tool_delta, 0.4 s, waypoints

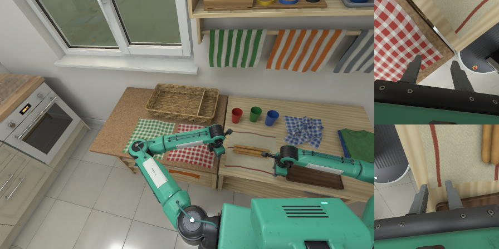R 382 981 354, 0 100 0, 26 0 96, 33. L 63 912 447, 0 100 0, 41 0 -91, 54. Base. Camera 1038, -9 80 59, 99 11 0

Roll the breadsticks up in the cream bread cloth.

R500500501500500500500 L535537520500501532490 B500500500
